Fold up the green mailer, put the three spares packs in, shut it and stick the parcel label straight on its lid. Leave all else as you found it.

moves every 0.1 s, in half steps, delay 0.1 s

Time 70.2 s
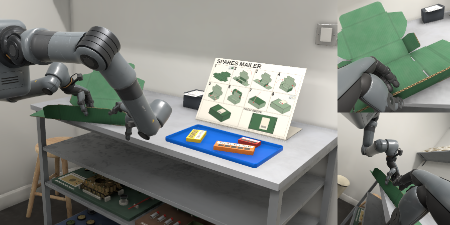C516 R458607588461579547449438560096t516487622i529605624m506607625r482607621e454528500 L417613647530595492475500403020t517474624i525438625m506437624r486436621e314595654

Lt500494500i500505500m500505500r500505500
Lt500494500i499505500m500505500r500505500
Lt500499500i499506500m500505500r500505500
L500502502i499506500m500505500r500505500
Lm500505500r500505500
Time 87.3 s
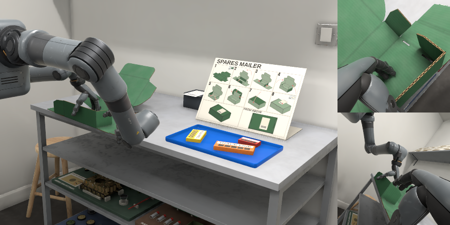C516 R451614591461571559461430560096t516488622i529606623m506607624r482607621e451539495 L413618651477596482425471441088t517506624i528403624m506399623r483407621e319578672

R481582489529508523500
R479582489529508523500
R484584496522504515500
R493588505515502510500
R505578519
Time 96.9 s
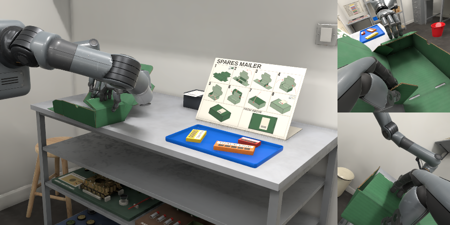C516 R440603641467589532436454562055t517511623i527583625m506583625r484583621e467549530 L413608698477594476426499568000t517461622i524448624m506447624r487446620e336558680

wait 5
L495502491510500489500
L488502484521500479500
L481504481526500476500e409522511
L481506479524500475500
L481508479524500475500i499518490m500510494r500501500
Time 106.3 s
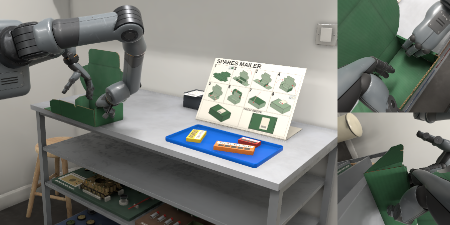C516 R441616646522576561419479555005t516536622i524558624m506559623r486560621e468516553 L405598656473595482420468449096t516513622i529394624m506393625r482393621e314571678

L497564504
L498558502500498500500
L500550502500498500500
L500540502
L500532502t500498501i499506502m500502500r500503500
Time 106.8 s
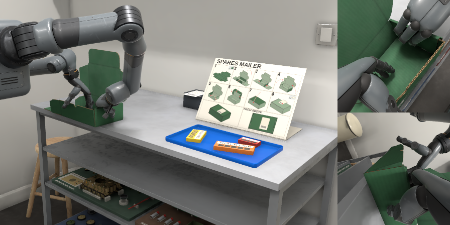C516 R441616646522576561419479555005t516536622i524558624m506559623r486560621e468516553 L404614657473595482421468447096t516513622i529394624m506393625r482393621e310575674

L502518502t500496501i499506501m500504499r500505500
L502514502m500505500
L504514503i500501500m500501500r501506500
L503512505t500491503i500503501m500502501r501506500
L504512503t501485504i500506502m500503501
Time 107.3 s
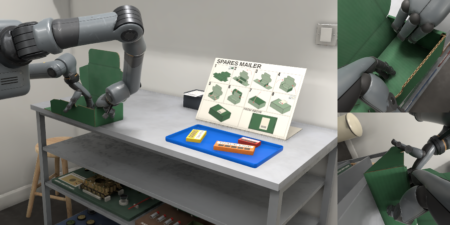C516 R441616646522576561419479555005t516536622i524558624m506559623r486560621e469516553 L405617658475595483421469447096t516511622i528400625m506398624r483398621e309576674

L504512503t501483504i500508502r500502500
L502512502t501484503i500507501m500504501r500501500
Li500505500r500502500
Lt500491501i500502500
Lt500496501i500499500m500502501
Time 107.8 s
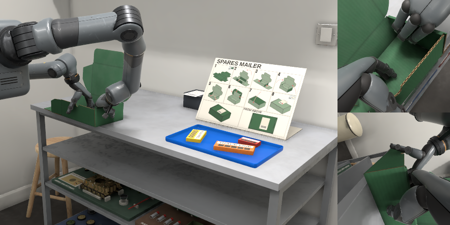C516 R441616646523576561419480555005t516536623i524558624m506559623r486559621e468516553 L405617658475595483421470447078t517499625i527410627m506400624r483404621e310576674

R499510504 Lt500502500i501495499m500500501
R499516506500498500500 Lt500504500i501495499
R497526510 Lt500501500i501495499m500499500
R496532512500496502500 Lt500498500i500498499
R496532514 Lt501491502i500502500m500501500
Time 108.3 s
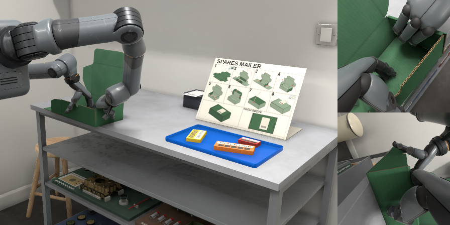C516 R441618647522576562419479555006t515534623i524556623m506557622r486558621e469517554 L405617658475595483421470447087t516507624i528404626m506401624r483405621e310576674

R498530512498496500500t503514496m500501501 Lt501490502i500504501
Ri500498499 Li500504500m500502501r500502500
R501528508 L501512504t500497501i500502500m500501501r500503500
Lt500499500i500500499
R500526510 Lt500501500m500500501
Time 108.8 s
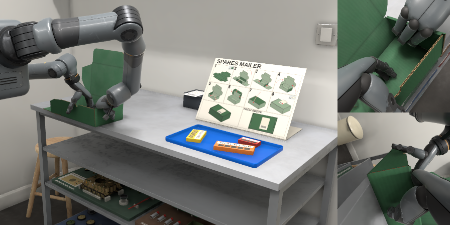C516 R440619647520577561418479554006t513534623i524556623m506558623r486557620e468516557 L405617658475595483421470447081t516502625i528408626m506402624r483407621e310576674

Li500498500
Rt505516495i500497499m500499500 Lt500501499i500498500m500499500
R500528510t506518494i500496498
R500530510 Lt501500500
R501530506 L502510502
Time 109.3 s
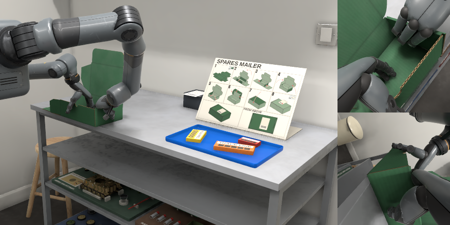C516 R440619647519577561418479554005t513534623i524555623m506557623r486558620e468516558 L405618658475595483421470446082t516504624i528406625m506404624r483408621e310576674

Lt500499500i500499500m500499501r500502500
Lt500498500
hold
Lm500499500
hold
Rt505514495i500497499
R501532506t505510497i500499500m500501500r500499500
Rt505507498i500501500m500502500
Rt505506499i500502501
Rt504504500i500502501m500502501 Lt500501500i500497500r500495500
Rt504504500i500502501m500502501 Li500499499r500501500
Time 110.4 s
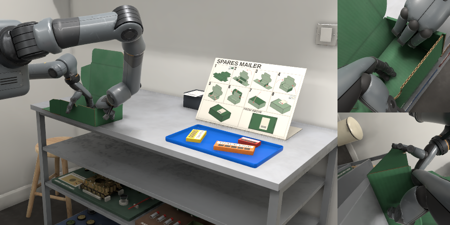C516 R440619648519578560418478553008t513533623i524557623m506559623r486558621e468516559 L405618658475595483421470446082t517503624i528406625m506404624r483409621e310576674

Rt503504500i500502501 Lr500501500
Rt503504499 Lt500501500i501495499m500497500r499493500
R505530505t503504499 Lt500499500i500499500m500499501r500501500
Rt502503499i500501500
Rm500501500 Lt500501500i500496500m500497501r500496500
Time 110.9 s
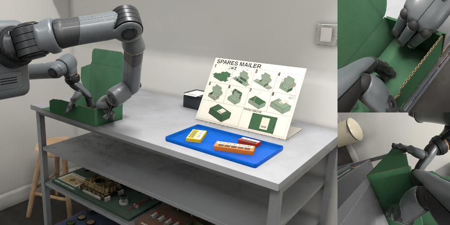C516 R439619648518578560418478553012t515531624i525560624m506561624r487557621e468516559 L405618658475595483421470446084t517505624i528405625m506403624r483404621e310576674

Lt500501500
Lt500499500i500499500m500499500r500502500
Rt502505499 Lt500500501i500496499m500497500r500498500
Rt503510498i500497499m500498500
Rt503516496i499494498m500496499r500499500 Lt500499500i500501500m500499500r500504500
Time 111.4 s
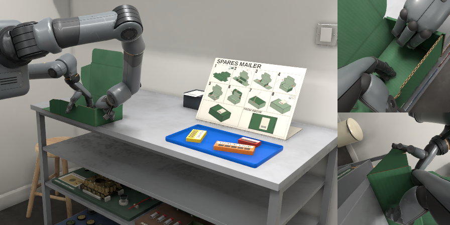C516 R439619648518578560418478553014t515530623i525560624m506562624r487557621e468516559 L405617658475595483421470447084t517505624i528405625m506404624r483406621e310576674

Rt503518495i499493498 Lt500494501
Rt503518495i500494498m500497499 Lt500491501i500505500m500502500
R505522505r500498499
R505516505 Lt500498500
R503510505 Li500502500m500499500
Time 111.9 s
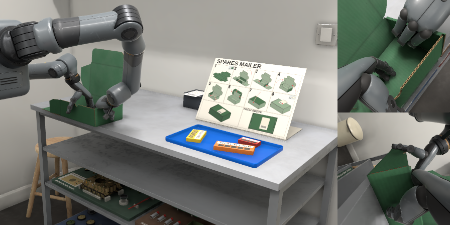C516 R440619648519578559419479554006t515533623i524555623m506557623r487557621e468515559 L405618658475595483421470447080t517501624i528405625m506404624r483409621e310576674

R503504505 Lt500501500
R503504505507500495500
R503504505 Li500501501
Lt499500500
Rt502517494i500495498m500498499
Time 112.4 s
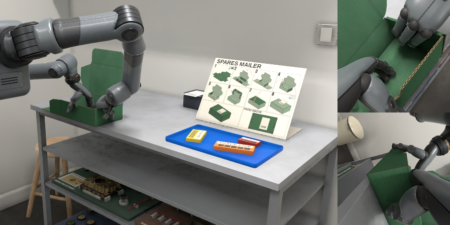C516 R440619648520578560418480554006t516534623i524556623m506557623r486557621e468516558 L405618658475595483421470447082t517503624i528405624m506405624r483409621e310577674

R501506504
R501512504
R501520504t501517495m500498500
R501528504i500495499
R503534505t502517495i500496499
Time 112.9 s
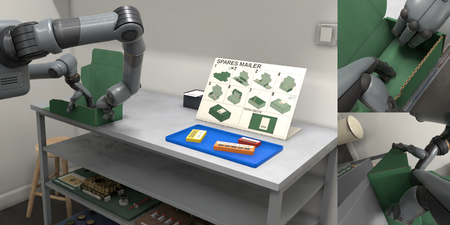C516 R440619648520577560419479554006t516533624i524555623m506557623r487557621e468516558 L405618658475595483421470447083t517504624i528405625m506404624r483409621e310576674

R503534505
Li500501500
hold
Rr500499500
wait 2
R505534505t505525491i499492497m500497499r500497499
Rt506531487i499489495m500495498r500496498
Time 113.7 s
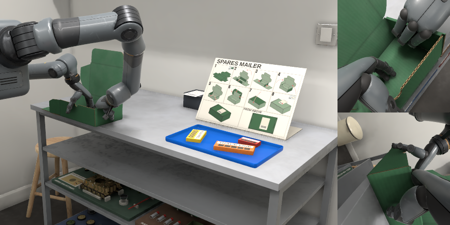C516 R440619648519578559419478554005t515534624i524554623m506556623r487557621e468516559 L405618658475595483421470446083t516504624i528405625m506404624r483409621e310576674

Rt506531486i499488495m500495497
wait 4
Rt505524491i499492497m500497499r500498499
Rt504517494i500496498m500499499r500499500
Rt504513496i500498499m500501500
Rt503510497i500500499r500499500
Rt503509498i500501500m500501501
Rt503507499i500501501m500501501
Rt503506499i500501501
Ri500501501
Rt502505499m500501500
Ri500501500
Ri500501500
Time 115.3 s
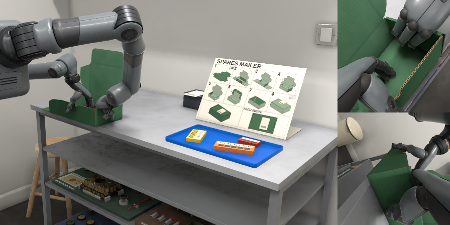C516 R439619648518578560419478554009t515532624i524557624m506559624r486558621e468516559 L405618658475595483421470446083t517504624i528405625m506404624r483409621e310576674

Rt502505499
Rt502506499
Rt503511497i500497499m500499500
Rt504517495i499494498m500497499r500498499
Rt504520494i499493498m500496499
R505532505
R505526505
R505518505i500496498
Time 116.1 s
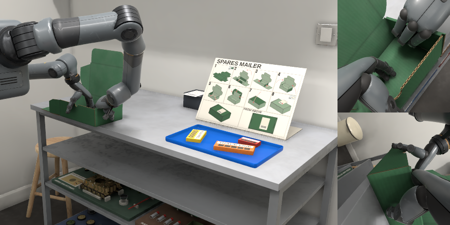C516 R440619648519578559419478554005t515533624i524554623m506556623r487557621e468516559 L405618658475595483421470446083t517504624i528405625m506404624r483409621e310576674

R505510505
R503506505
R503504505
hold
hold
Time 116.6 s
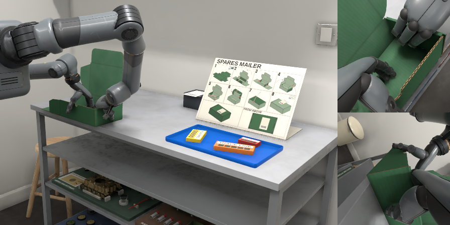C516 R440619648520578560418480554005t516534624i524555623m506557624r486558621e468515558 L405618658475595483421470447083t516504624i528406625m506404624r483409621e310577674

Rt502520492i499493497m500497498 L494482499
Rt503525490i499491496m500496498r500497499 L490454499497502504500t500497501i500501500
Rt503525490i499490496 L493438509498512500500t501489501i500506500m500503500r500501500
Rt503526490i499489496m500494498 L493442521501524496500t501479501i499511500m500506500
Rr500496498 L494460523501528494500t500499499i500502499r500504500
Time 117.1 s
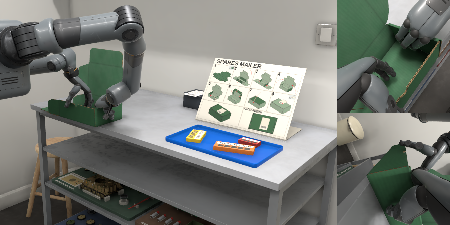C516 R440619648520577560418479553004t516535623i524555623m506557624r486558621e468516558 L404610659474595483419469450079t517501624i528407625m506404624r484410621e309574675

Rm500494497 L498484516501518496500t500500499i500504500m500509501r501509500
Lt500499499i500504500m500512501r501511500
Lt500492499m500511500r500504500
R502500500500500500500 L502500500t500492500i500505500m500505500r500504500
Lt500497500i500505500m500503500
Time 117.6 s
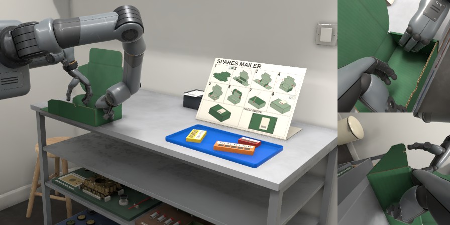C516 R440619648520577561418479553004t516535623i524555624m506557624r486559621e468516558 L403604662475596487412472461056t517490624i527417625m506419625r484420621e307571677

R500502502 Lt500498500i500502500m500502500
Lt500488498i499507499m500505499
Lt501477496i499512498m500507498
L500502500t500501500i500501500m500501500r500502499
L497504510503512496500t500503501i500502501m500504501r501507499
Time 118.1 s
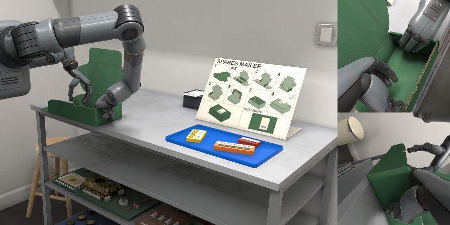C516 R440618648520578560418480553004t515535623i524555624m506557624r486559621e468515558 L403604662475596487413472461035t517476622i526426624m506425624r485421621e307571677

L492506523505526493500t499503502i500502501m500503501r501512500
L491506531508534489500t500498500m500505500
L491508535508536489500t500496500i499506500m500505500r500505500
L491508533508536489500t500499500i500501500m500501500r500502500
L491508533506534489500t501490498i500505499m500502499
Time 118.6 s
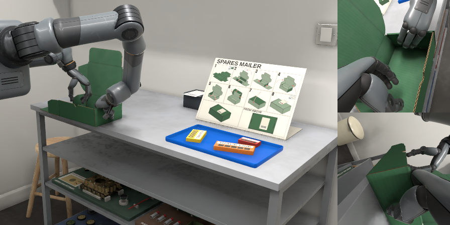C516 R440618648520578560418480553004t515535623i524555624m506557624r486559621e468515558 L402605668480598497404479481029t517476623i526430625m506430624r486433621e300568678

L491508533506534489500t500499500i500502500m500502500
L491508535508536489500t500494499i500505499m500503500
L491508535508536489500t499504501i500499500m500499500
L491508533508534489500t500498500i500502500m500501500
L489508535508534489500t501490498i500506499m500503499
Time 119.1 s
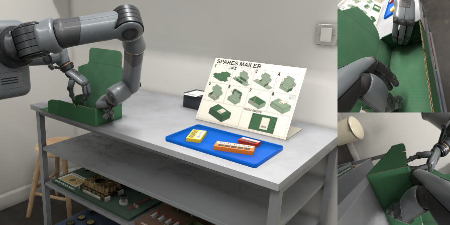C516 R440618648520578560418480553004t515535623i524555624m506557624r486559621e468515558 L400608678491599509401490513020t517471623i525435624m506433624r486433621e291564678

L489508535506536489500t500501500i500499500m500499500
L491508535506536489500m500500501
L491508535508536489500m500499501
L491508535508536489500
L491508533508536489500t500501501
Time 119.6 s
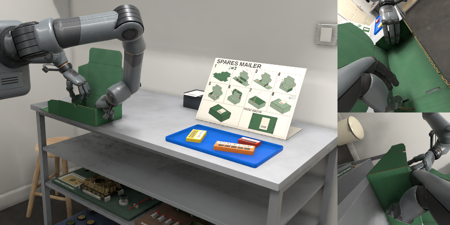C516 R440618648520578560418480553004t515535623i524555624m506557624r486559621e468515558 L397610688506599516410498544022t517472623i525434624m506433625r486433621e287560678

Rt503525490i499488495r500497499 L494506523505524491500
L497502510503510496500
hold
L500500500t500498500m500502500r500502500
Lt500494500i500503501m500506500r500506500
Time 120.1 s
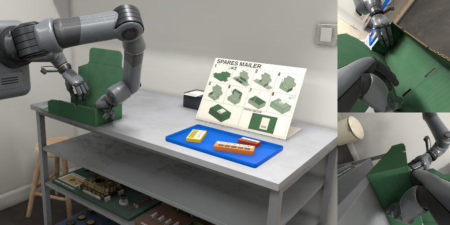C516 R440618648520578560418480554004t515535623i524555624m506557624r486559621e468515558 L396611692515597518420501560023t517473624i525433624m506433625r486433621e286559678

hold
Lt500495500i500504500m500506500r501506500
Lt500495500i499507500m500506500r501506500
Lt500495500m500506500r501506500
Lt500495500i499506500m500506500r501506500
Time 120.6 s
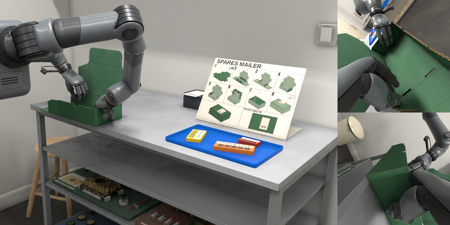C516 R440618648520578560418480554004t515535623i524555624m506557624r486559621e468515558 L396611692515597518420501560011t517466624i525438625m506441625r486441621e286559678

Lt500495500i499507500m500506500r500505500
Lt500495500i499507500
Lt500491497i500506498m500503498r500502499
L502500500t502479492i499513495m500507497r500504498
Lt503476490i499514494m500507497r500505498
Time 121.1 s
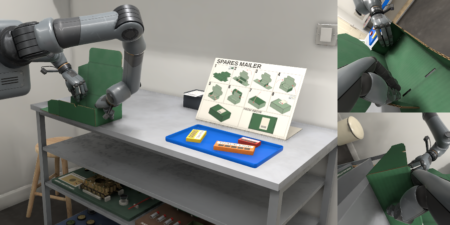C516 R440618648520578560418480554004t515535623i524555624m506557624r486559621e468515558 L396611692515597518420501560000t517459624i524447626m506448625r487447622e286559678

Lt505468483i498520490m500510495r500505498
L500500500t504475488i499517492m500508496r500503499
Lt503482492i499513494m500506497
Li499512495
L502500500t502489495i499508497m500504498r500501500
Lt501494497i500505498m500502499r500499500
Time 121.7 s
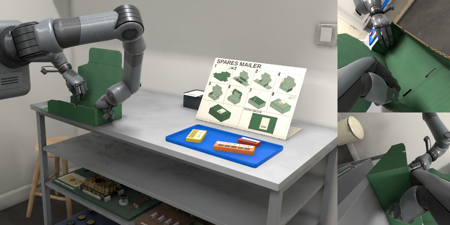C516 R440618648520578560418480553004t515535623i524555624m506557624r486559621e468515558 L397611692514597518420501560000t516454622i524447625m506449625r487450620e286559678

Lt500500499i500502499m500500499
Lt500501499i500501499m500499500
hold
Lr500499500
hold
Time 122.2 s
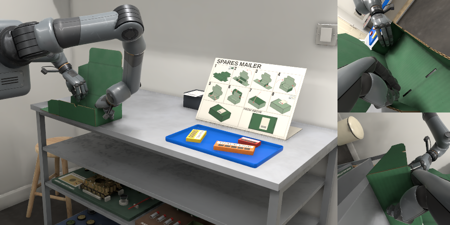C516 R440618648520578560418480554004t515535623i524555624m506557624r486559621e468515558 L397611692514597518420501560000t516457622i524446625m506448624r487449620e287560678

hold
Lm500501500r500499500
Li500502500
Lt500498500
hold
